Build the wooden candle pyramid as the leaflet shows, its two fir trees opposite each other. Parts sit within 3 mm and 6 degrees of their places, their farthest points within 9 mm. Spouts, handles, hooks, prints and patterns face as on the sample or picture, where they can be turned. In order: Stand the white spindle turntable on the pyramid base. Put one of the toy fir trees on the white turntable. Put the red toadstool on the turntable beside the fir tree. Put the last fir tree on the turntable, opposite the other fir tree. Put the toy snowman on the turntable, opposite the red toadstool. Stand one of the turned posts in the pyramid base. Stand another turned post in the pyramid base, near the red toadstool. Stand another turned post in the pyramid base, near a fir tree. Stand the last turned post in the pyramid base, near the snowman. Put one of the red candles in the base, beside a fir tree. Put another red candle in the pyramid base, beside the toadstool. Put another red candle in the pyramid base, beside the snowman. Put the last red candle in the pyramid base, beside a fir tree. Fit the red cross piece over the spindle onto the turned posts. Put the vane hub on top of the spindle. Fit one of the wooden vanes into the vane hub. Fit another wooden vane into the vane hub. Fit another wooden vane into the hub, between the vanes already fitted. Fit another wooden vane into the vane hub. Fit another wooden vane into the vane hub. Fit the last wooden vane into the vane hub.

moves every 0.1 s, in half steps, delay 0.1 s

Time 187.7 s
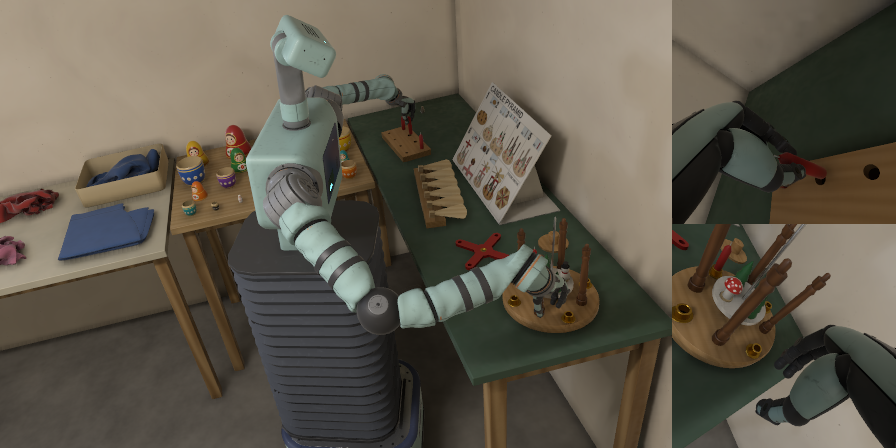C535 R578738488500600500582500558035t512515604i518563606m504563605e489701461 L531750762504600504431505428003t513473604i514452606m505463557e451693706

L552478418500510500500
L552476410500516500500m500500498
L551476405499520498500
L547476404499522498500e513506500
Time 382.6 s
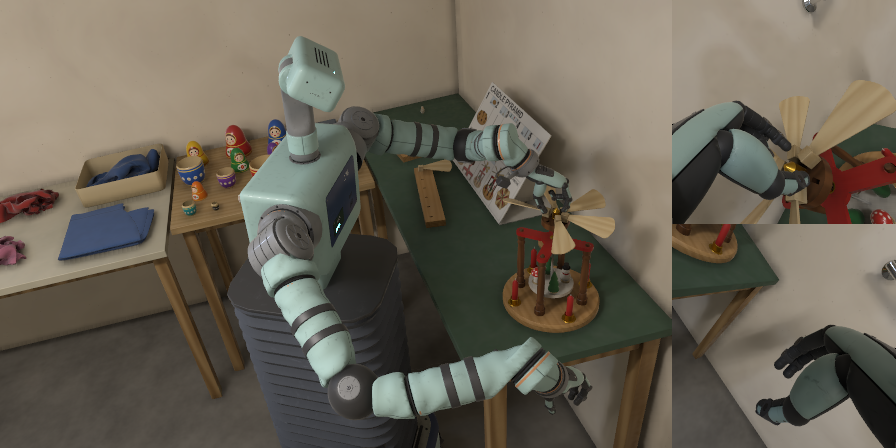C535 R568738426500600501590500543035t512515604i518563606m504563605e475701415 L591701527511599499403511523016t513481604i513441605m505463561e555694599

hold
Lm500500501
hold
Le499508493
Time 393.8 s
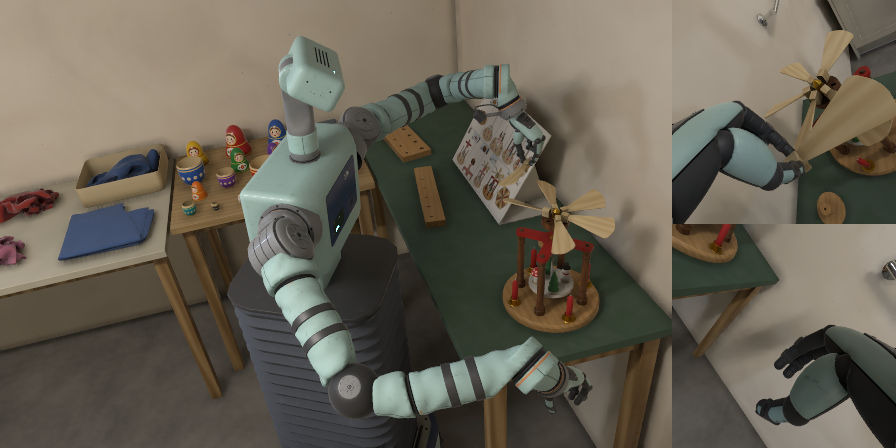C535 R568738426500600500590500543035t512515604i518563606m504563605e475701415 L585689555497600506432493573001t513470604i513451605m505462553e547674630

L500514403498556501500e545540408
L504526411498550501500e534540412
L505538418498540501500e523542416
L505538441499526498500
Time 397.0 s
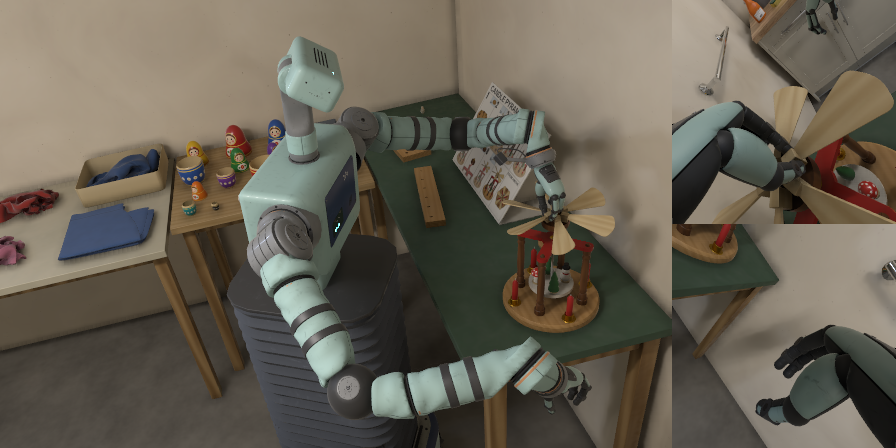C535 R568738426500600501590500543035t512515604i518563606m504563605e475701415 L588706527499600502460498592001t514470604i514451605m505462553e553691609

hold
hold
L501508504t500486496i502514495
L501510504t501485495
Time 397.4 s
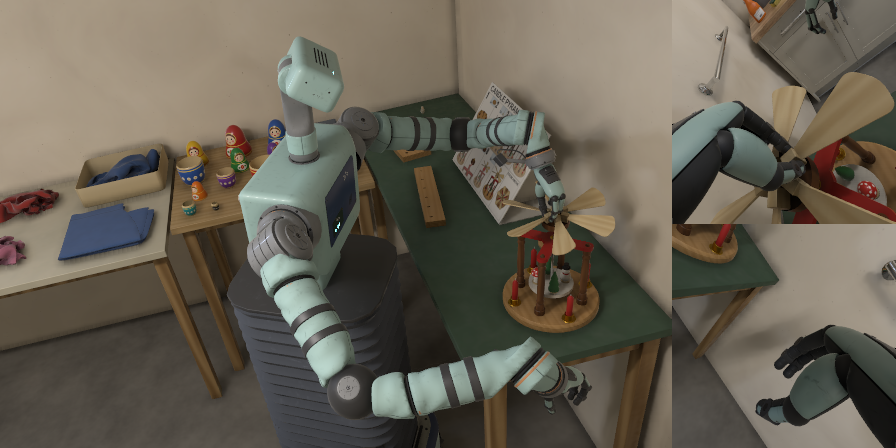C535 R568738426500600501590500543035t512515604i518563606m504563605e475702415 L588706527499600502460498592001t514470604i514451605m505462553e553691609

L501512504i503515494
L503514503
L503512503
hold
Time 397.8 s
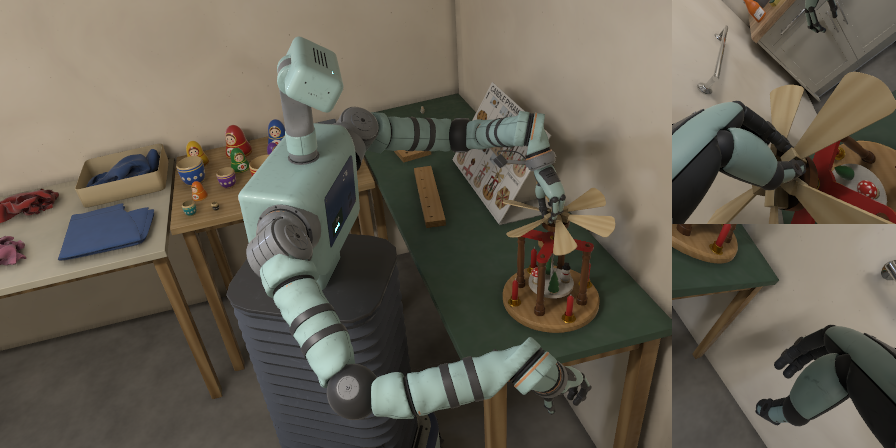C535 R567738426500600501590500543035t512515604i518563606m504563605e475701415 L588707527499600502460498591001t515470604i515451605m505462553e553692609

L500510503
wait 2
L500504503t500487495i501514494
L500500503t499488496i500512495
L500498503500498500500t499489497i500511496
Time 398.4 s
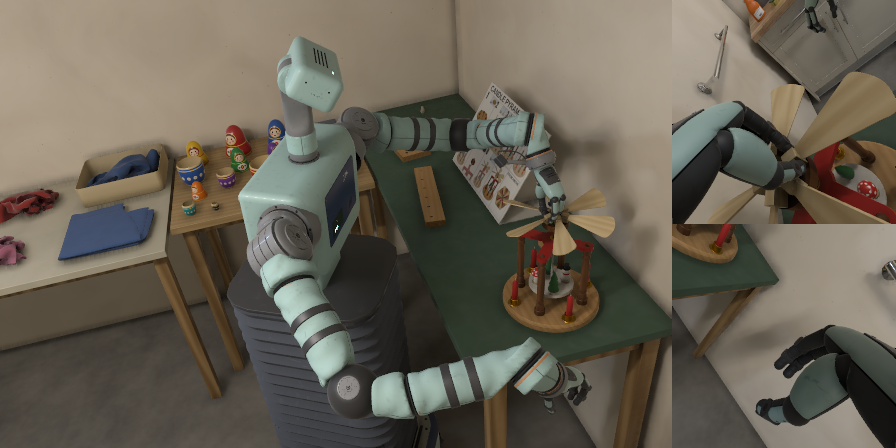C535 R568738426500600501590500543035t512515604i518563606m504563605e475702415 L588707527499600502460498591001t515470604i515452605m505462553e553692609

L498500501500496500500t499490497i500510497
L500500503498492501500t500490497
L500500503498490501500i502509497
L500500500498486501500t500491497
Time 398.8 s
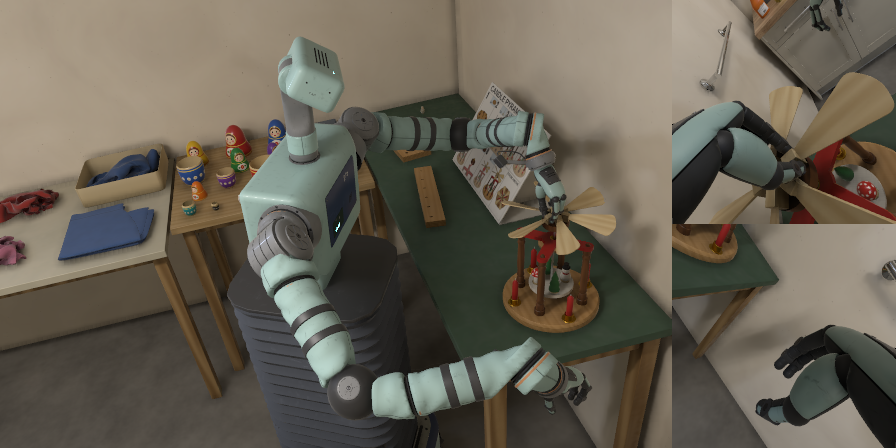C535 R568738426500600501590500543035t512515604i518563606m504563605e475701415 L588707527498600501455498589002t514471604i513451605m505462552e553691610

L500500500498484501500
L500500500498484501500i501509497
L499500498498482501500
L497500500496482501500
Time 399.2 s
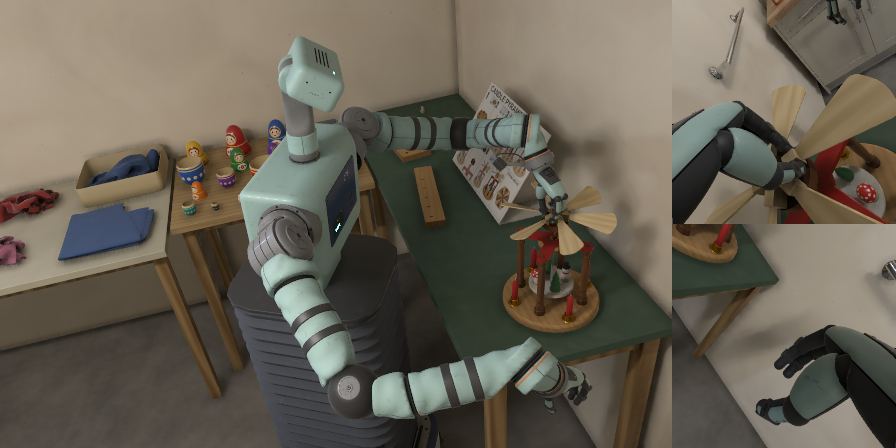C535 R568738426500600500590500543035t512515604i518563606m504563605e475701415 L589707526497600499444499583002t513471604i514451605m505462552e553691610

L497500500496482501500
L500500500498482501500e499506496
L500498500498484501500
L497500500497486500500
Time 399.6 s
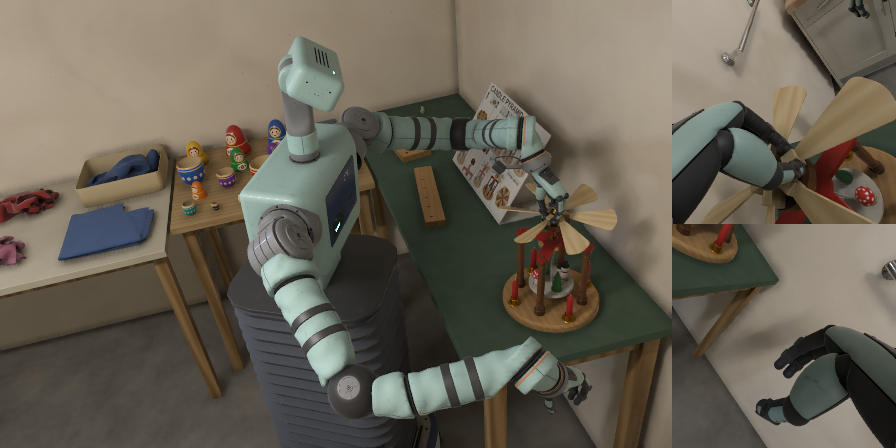C535 R568738426500600500590500543035t512515604i518563606m504563605e475701415 L589707526496600497434500575002t513471604i514451605m505462552e553691610

L497500500497488500500
L498498501498490501500
hold
L498500501500498500500
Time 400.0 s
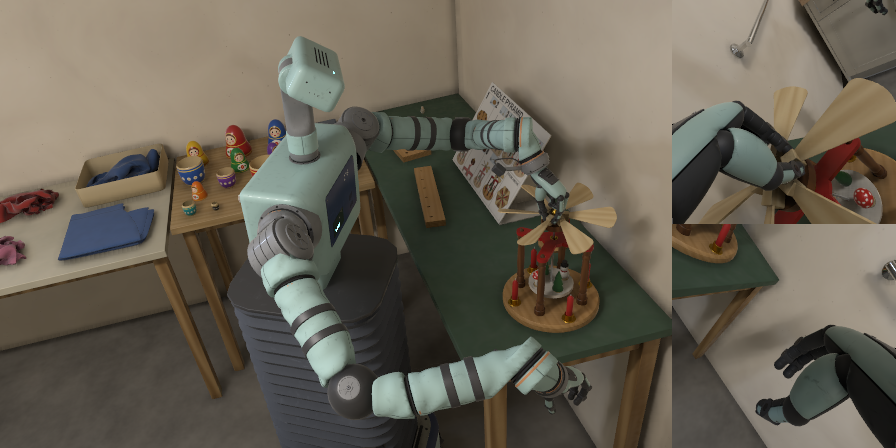C535 R568738426500600500590500543035t512515604i518563606m504563605e475701415 L589707525496600495429501570002t513471604i514451605m505462552e553691610

L498500501500498500500
hold
hold
L498498501
L497498500500498500500
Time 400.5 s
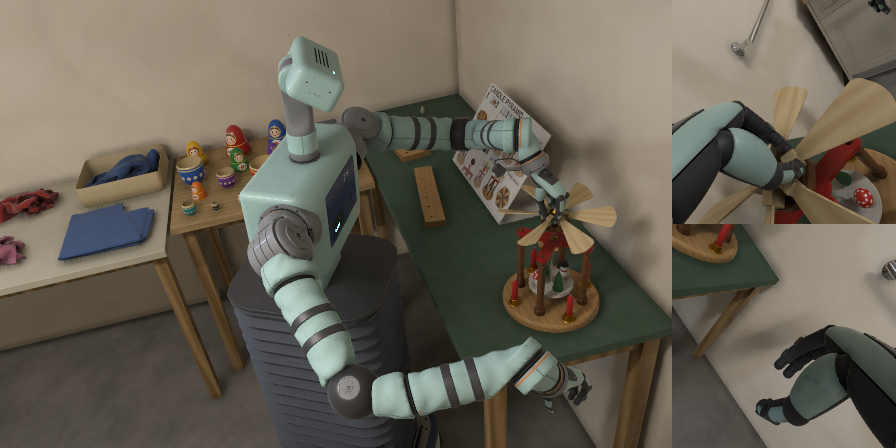C535 R568738426500600500590500543035t512515604i518563606m504563605e475701415 L589707525496600496428501570002t513471604i514451605m505462552e553691610

L497498500500496500500t502493498i501507497
L497496500
Lt502491497i501509497
Lt501494498i501506498
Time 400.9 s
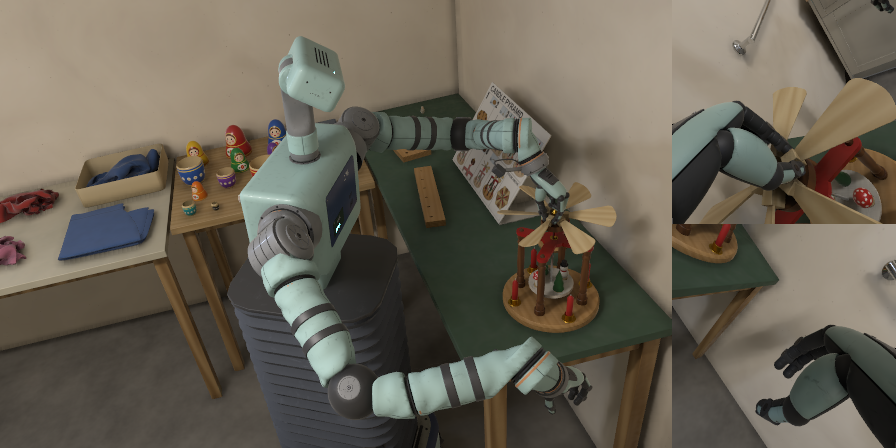C535 R568738426500600500590500543035t512515604i518563606m504563605e475701415 L589707525496600496427500568002t514471604i513451605m505462552e553691609

Lt500497499i500503499m500500502
Lm500501503
hold
Lt501497499m500500502
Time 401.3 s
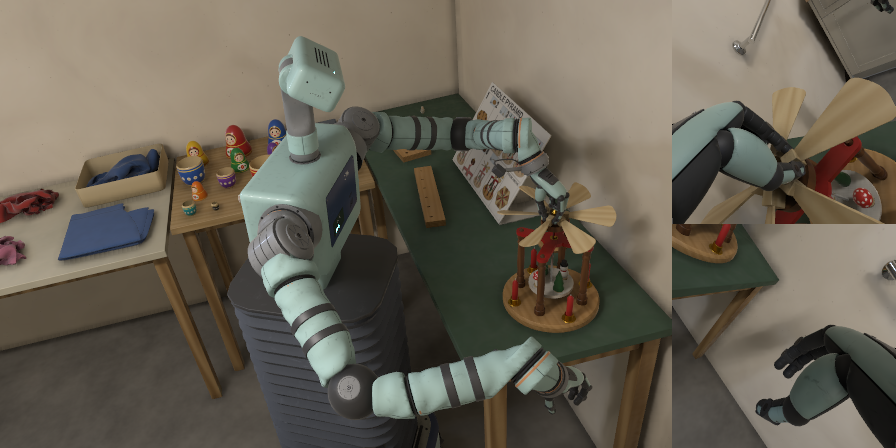C535 R568738426500600500590500543035t512515604i518563606m504563605e475701415 L588707525496600496427500569002t513471604i513450605m505463555e553691609

L497498503
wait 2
Lm500500501
Lt500499500i500501500m500500501
Lt500501500i500499500m500500499
L498492504m500500499
L498486504t500501500i500499500
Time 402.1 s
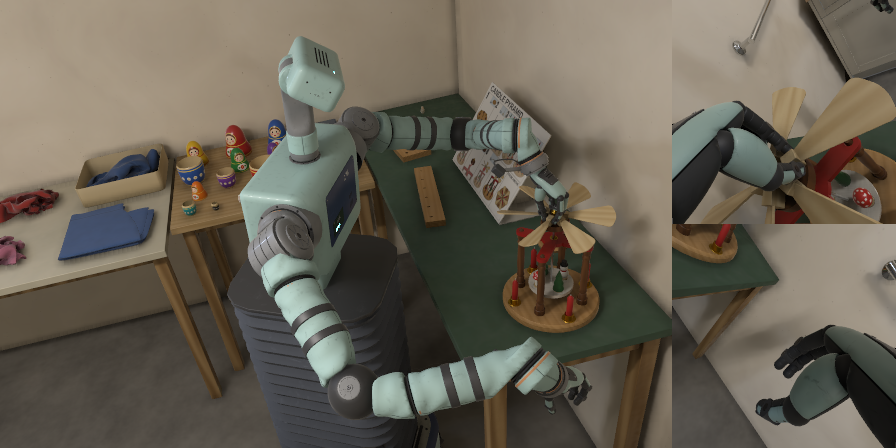C535 R568738426500600500590500543035t512515604i518563606m504563605e475701415 L588707525497600495427501569003t513472604i513449605m505463556e553691609

L498476501
L497468500t500501500i500499500
L498462501m500500501
L498462501t500502500i500497500m500501503
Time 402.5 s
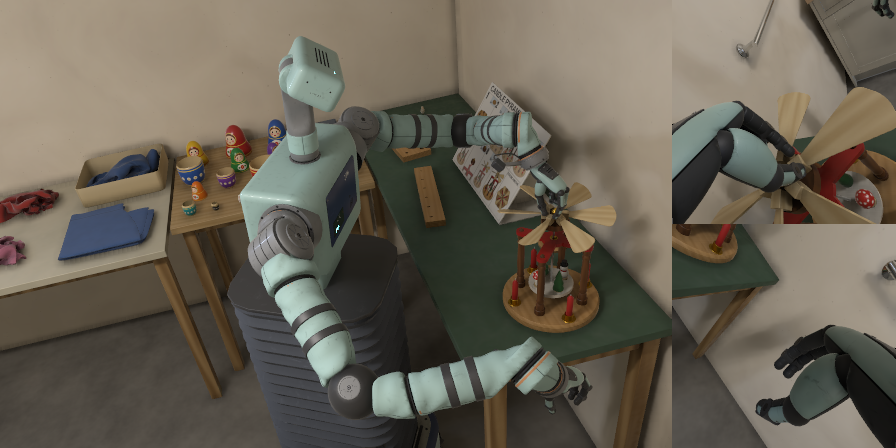C535 R568738426500600500590500543035t512515604i518563606m504563605e475701415 L588702525497600496427501569005t513473604i513448605m505463556e555687609

L498468501t500503500
L497476503m500501503
L497486503m500501503
hold
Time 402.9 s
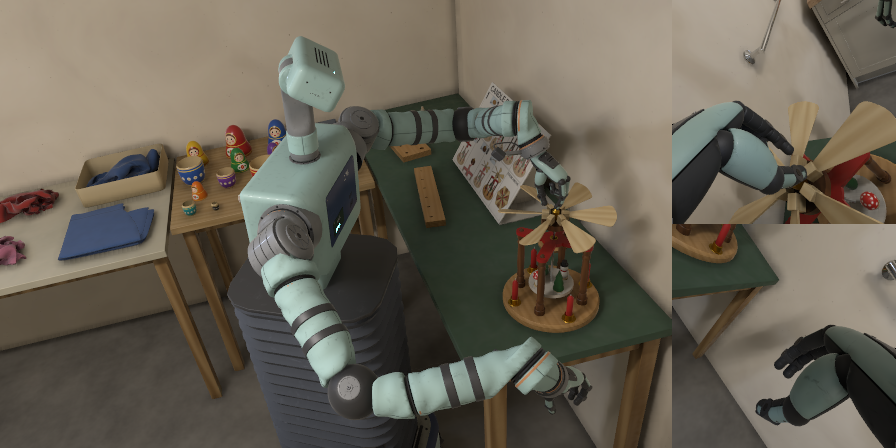C535 R568738426500600500590500543035t512515604i518563606m504563605e475701415 L588696525496600495427501569008t513476604i513446605m506464559e556683609

L498496501m500500502
hold
Lt500503500i500497500m500499501
L501500504499508498500t500505500i500495500m500499501
L502502506500518497500
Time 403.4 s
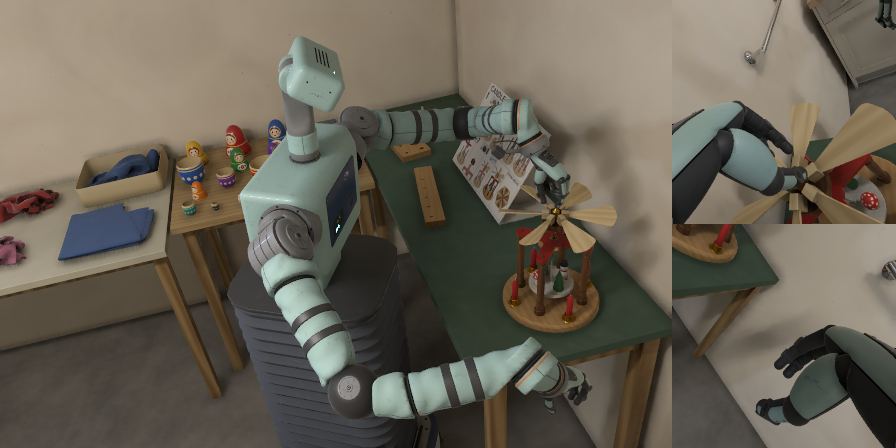C535 R568738426500600501590500543035t512515604i518563606m504563605e475701415 L589696525497600495429501570012t513478604i513443605m506464562e556684609

L506504508500526497500
L508506509500532497500e495524497
L506508511500534497500
L505506509500534497500
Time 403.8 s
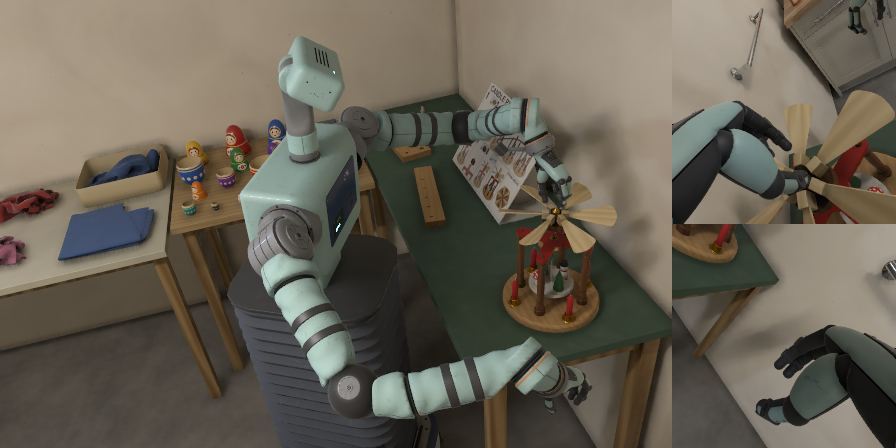C535 R568738426500600500590500543035t512515604i518563606m504563605e475701415 L590698527498600496447502585016t513481604i513441605m506463562e554688609

L506506508500534497500
L508506509502534496500
L506506511502532496500
L504508507500528497500
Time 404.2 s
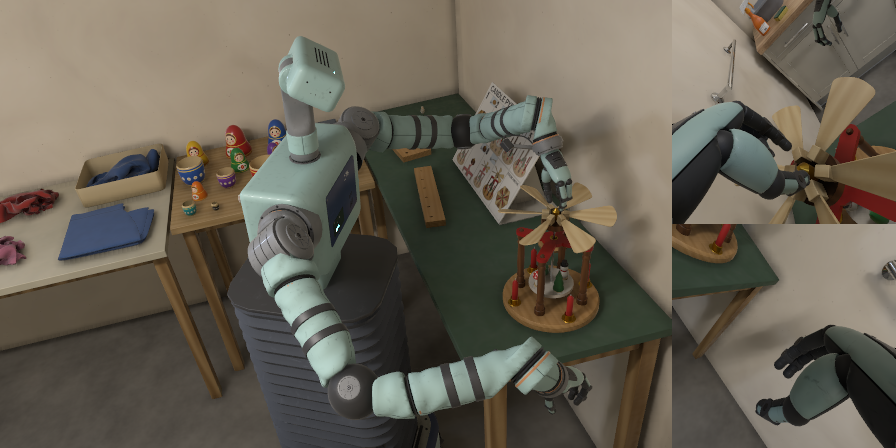C535 R568738426500600500590500543035t512515604i518563606m504563605e475701415 L592700529500600498470502595016t513481604i513441605m506463562e554689609

L501510504499518498500
L500514503
L498512501
L498510501
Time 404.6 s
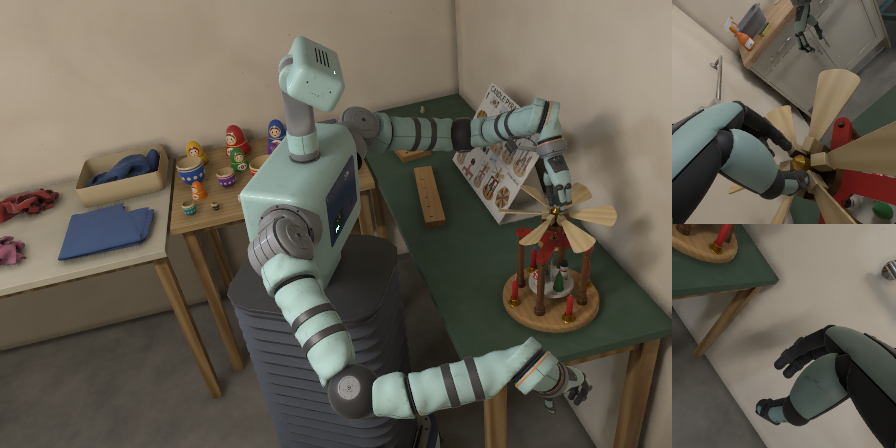C535 R568738426500600500590500543035t512515604i518563606m504563605e475701415 L593703529500600497478503597016t513481604i513441605m506463562e554691608

L498510501
L498514501
Lt500500501i499500500
L503514503
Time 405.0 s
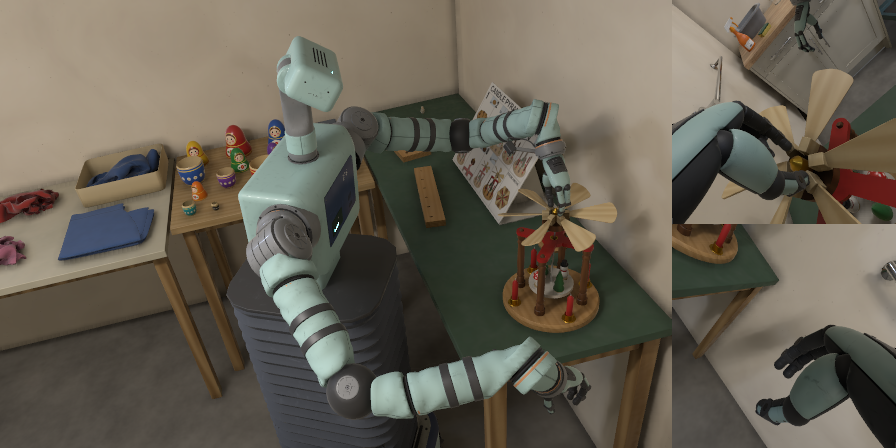C535 R567738426500600501590500543035t512515604i518563606m504563605e475701415 L592703529501600497478503597016t512481604i513441605m506463562e553692608

hold
Li499500500
hold
L503510503
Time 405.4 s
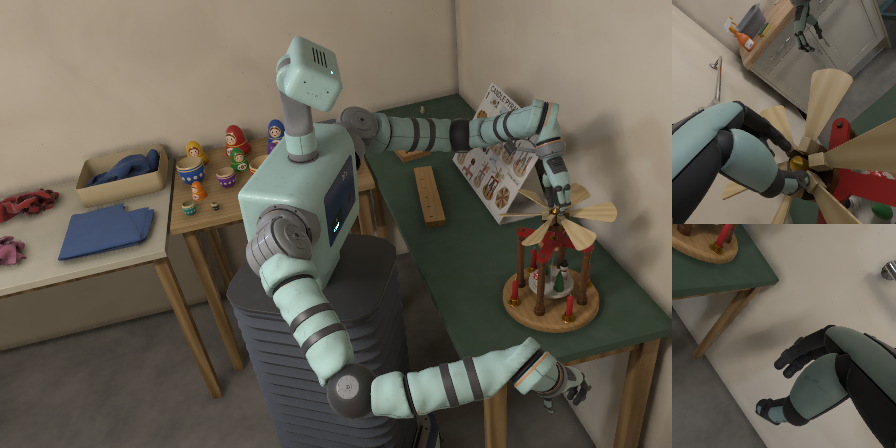C535 R567738426500600501590500543035t512515604i518563606m504563605e475701415 L592703529500600497478503597016t513481605i512441605m506463562e554692608

L503504503
L500500503
L500494503t499503500i500497501
L498482504t499505500i500495501
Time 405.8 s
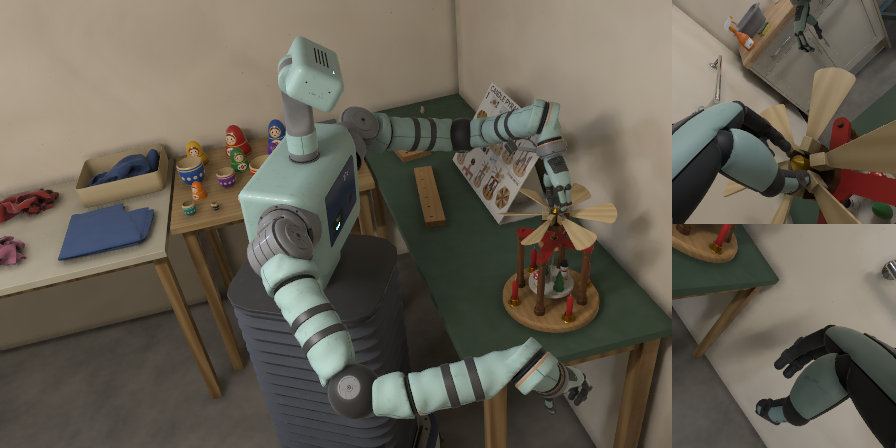C535 R568739426500600500590500543035t512515604i518563606m504563605e475701415 L593702529500600497478503597017t513481605i512440605m506463562e554691608

L495470504502498499500t499503499i500497500
L486472512506494501500t500506500i500494500
L478480521508490504500t500509500i500491500
L472486529512486505500e498482520
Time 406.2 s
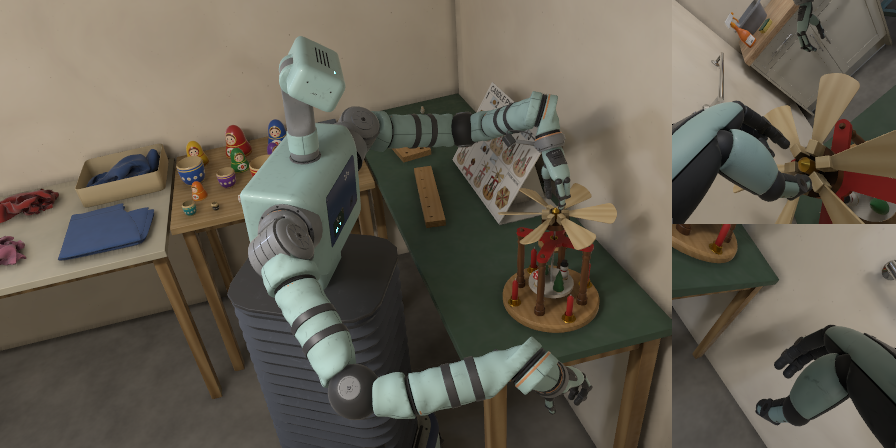C535 R568738426500600500590500543035t512515604i518563606m504563605e475701415 L591698532499600501474499596027t512488605i512433606m506463562e554687611

L468492534515484506500
L467496535515484506500
L468498534515484506500
L473500530515484506500
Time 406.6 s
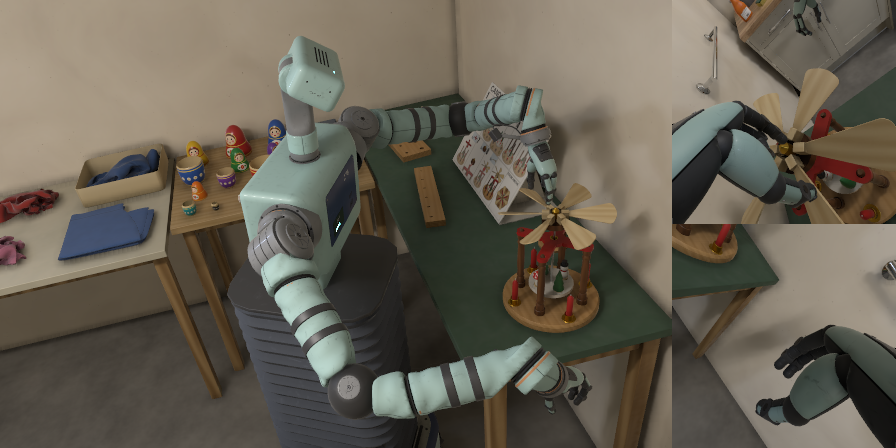C535 R568738426500600500590500543035t512515604i518563606m504563605e475701415 L585697538495599510463489592034t512493605i512429606m506463562e554683615

L476506525512488505500
L484514516507494502500
L492518506501498502500
L497510503
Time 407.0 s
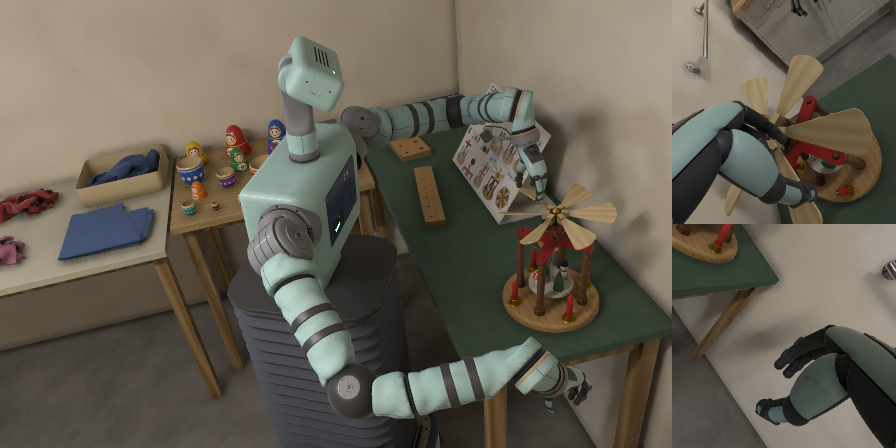C535 R568738426500600500590500543035t512515604i518563606m504563605e475701415 L581700543492598517457481588034t512493605i512429606m506463562e552680620

L498502501500500500500
hold
hold
L498504504499504498500
L498512507497508500500
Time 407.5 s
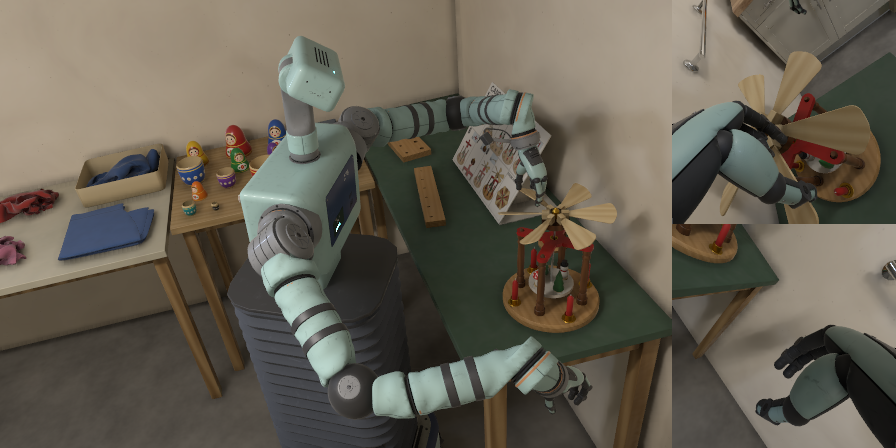C535 R568738426500600500590500543035t512515604i518563606m504563605e475701415 L581701543492598517457481588034t512493605i512429606m506463562e552681621

L498518507497506500500
L498520504
L497516500500506500500
L499508498500512500500
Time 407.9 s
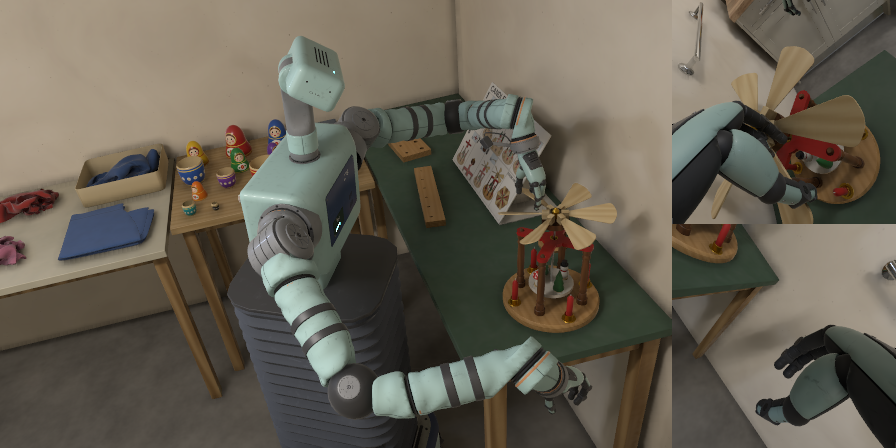C535 R568738426500600500590500543035t512515604i518563606m504563605e475701415 L581705544493598516461482590034t512493605i512429606m506463562e550685621

L502502499499516498500
L502498499499518498500e503514487
L501496502500518500500
L501498502500516500500
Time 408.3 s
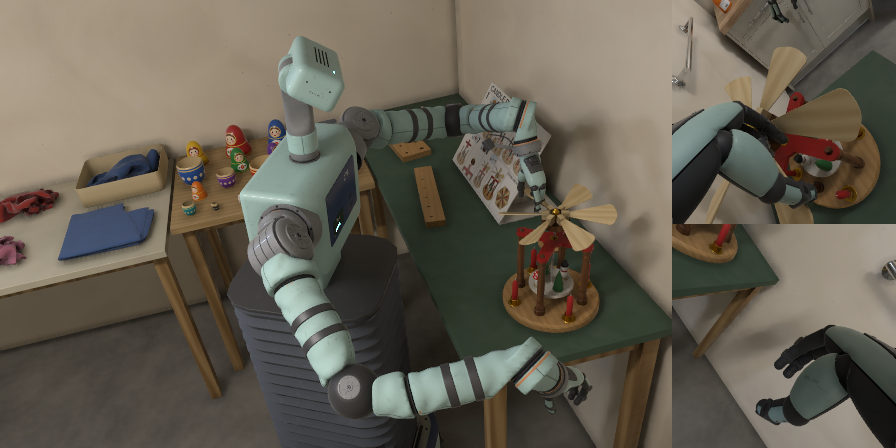C535 R568738426500600500590500543035t512515604i518563606m504563605e475701415 L582706543495599516472483595035t513493605i512429606m506463562e551687620

L501498502500510500500
Li501499499
hold
hold
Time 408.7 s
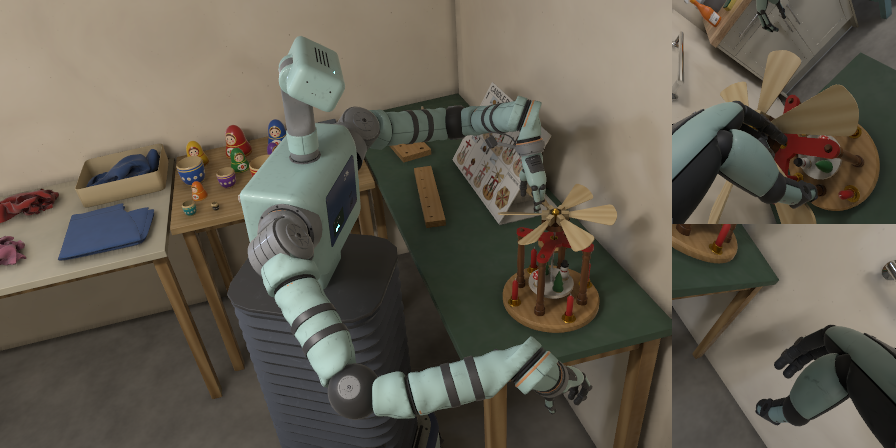C535 R568738426500600500590500543035t512515604i518563606m504563605e475701415 L582706544496599517478483596034t513493605i512429605m506463562e551687619

hold
hold
L497496500506496501500
L496496498510492502500
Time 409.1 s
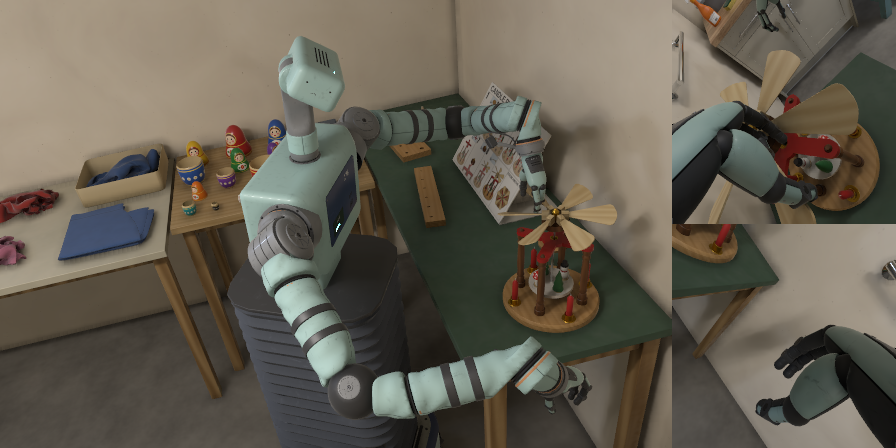C535 R568738426500600500590500543035t512515604i518563606m504563605e475701415 L582706544496598517478482596035t513493605i513429605m506463562e551686619

L497494500507488502500
L497490503503486500500
L494482502502488499500
L496474501500494500500
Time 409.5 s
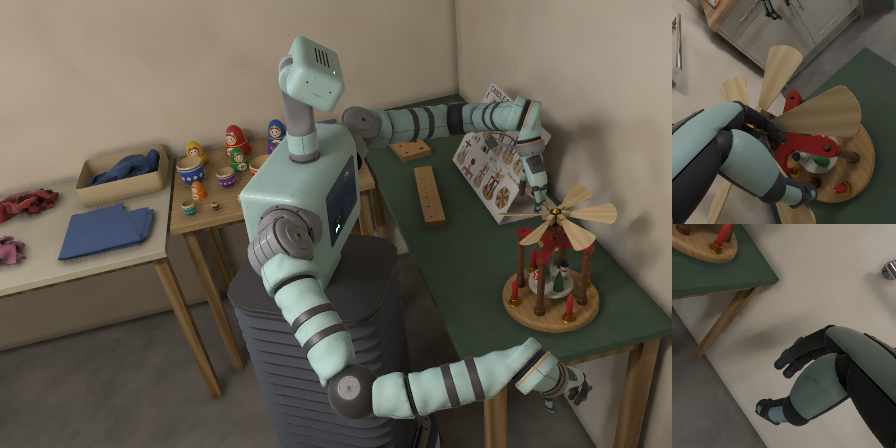C535 R568738426500600501590500543035t512515604i518563606m504563605e475701415 L582705544493598521469478593035t513493605i513428605m506463562e552683619

L498470501
L500468500t500498500i500504501
L507472489493502498500t500493500i500510501
L516480476489506496500t500489500i500512500
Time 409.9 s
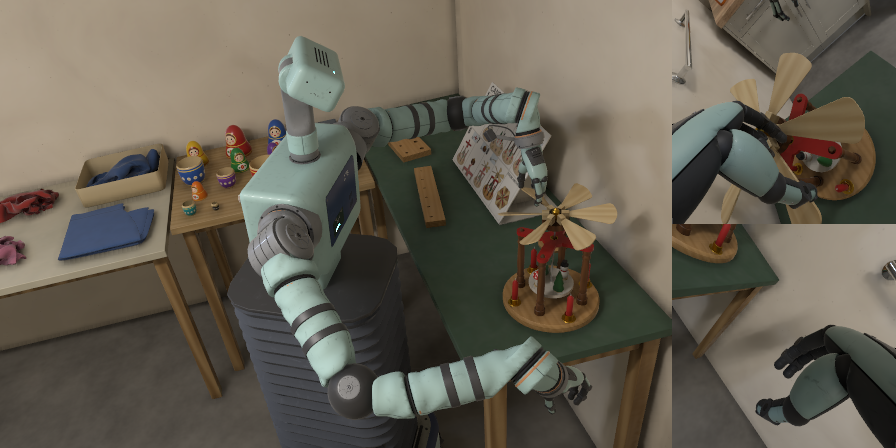C535 R568738426500600500590500543035t512515604i518563606m504563605e475701415 L582699543493598520468479592033t513492605i513430605m506463562e553679618

L521488469485508494500t500490500i500505500
L525494464482508494500t500497500i500505500
L526496463481510495500t500497500e505536465
L526496465482510494500t500497499i500506499
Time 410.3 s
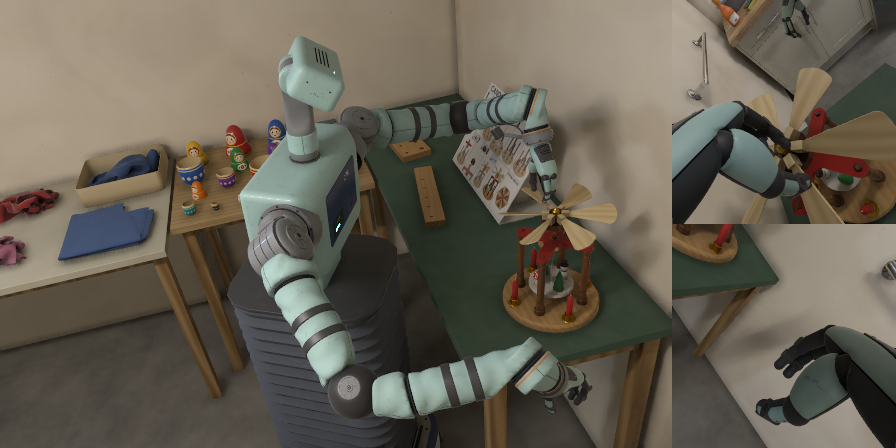C535 R568738426500600500590500543035t512515604i518563606m504563605e475701415 L587697535497600509473491596020t513483605i513439606m506463562e555684612

L521496469485508494500t501488497i501513497m500500498
L515496477486506496500t500499500i499500500m499500500
L507498489m500500501
L500498497i499493501
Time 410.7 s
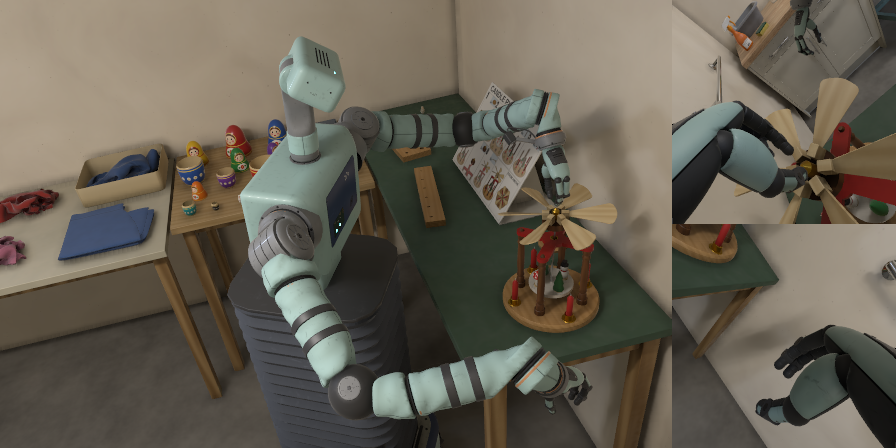C535 R568738426500600500590500543035t512515604i518563606m504563605e475701415 L592697529499600499478501598008t513476603i513448604m505463561e555688607

L498496501499500498500t500502500
hold
L498500501t500502500i500498500
L499510506503494500500
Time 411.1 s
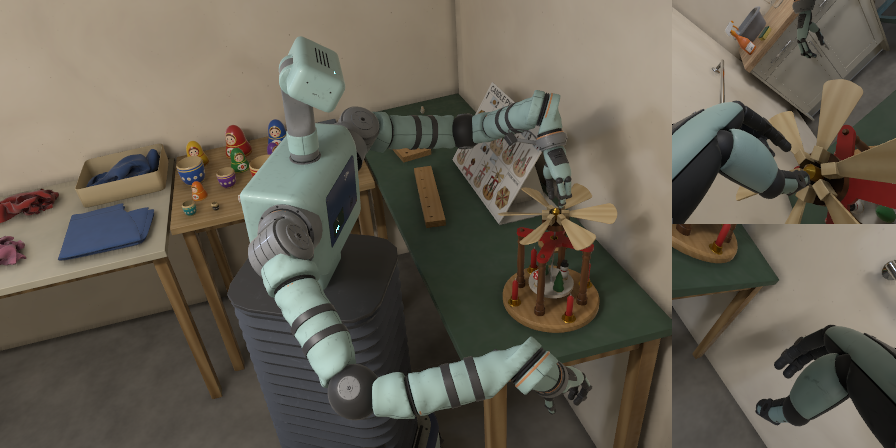C535 R568738426500600500590500543035t512515604i518563606m504563605e475701415 L592697529500600497479503598016t513481604i512441605m506463563e555688607

L502518509506490501500t500501500
L501518507
L498516504
L498514501
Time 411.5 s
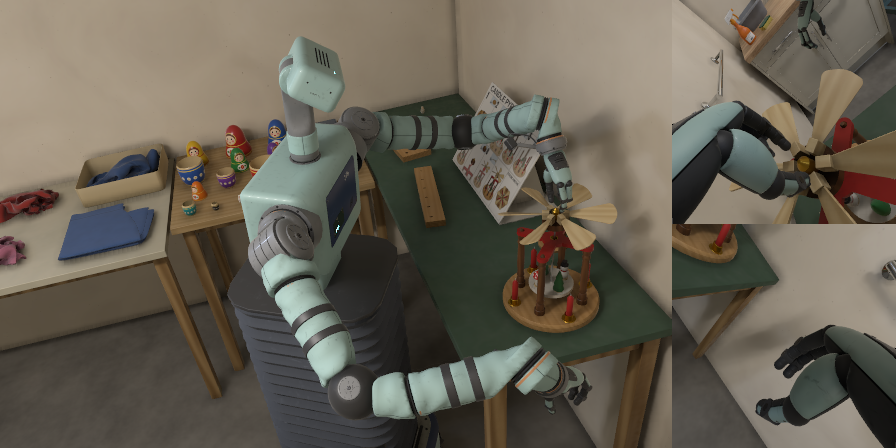C535 R568738426500600500590500543035t512515604i518563606m504563605e475701415 L593701530500600500474500597018t513482604i513439605m506463563e554690608

L498510501
L500510503
L500514503
L503518503
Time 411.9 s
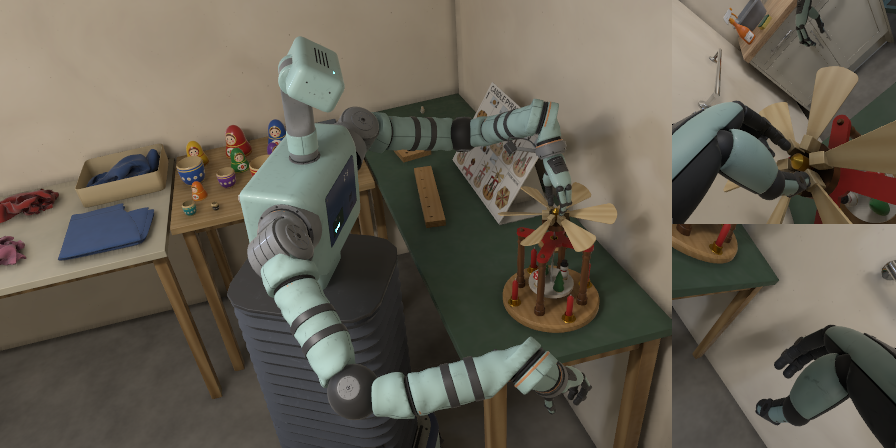C535 R567738426500600500590500543035t512515604i518563606m504563605e475701415 L593703530500600499475501597018t513482604i513439605m506463563e554691608

L504522505
Lt500501501
Li500499501
hold
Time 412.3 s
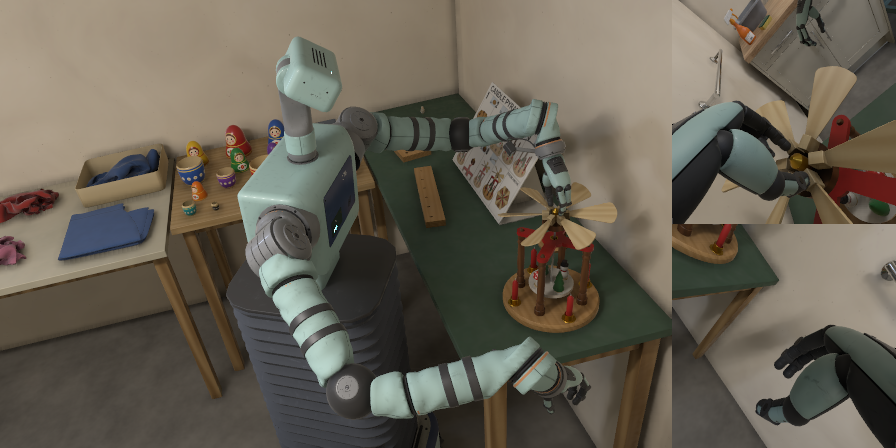C535 R567738426500600501590500543035t512515604i518563606m504563605e475702415 L593703530500600499475501597017t513481604i513440605m506463563e554691608

hold
L501516504
L500510503i500498501
L497506503
L494502502
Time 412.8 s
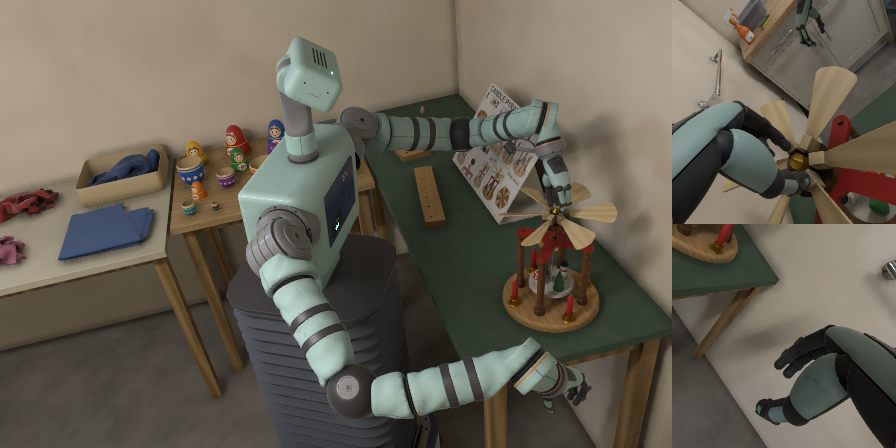C535 R568738426500600501590500543035t512515604i518563606m504563605e476702415 L593703530500600499475501597017t513481605i513440605m506463563e554691608

L494502502i500498500
L494500502t501502500i500498500
L494498502i500497500
L496494501t500503500
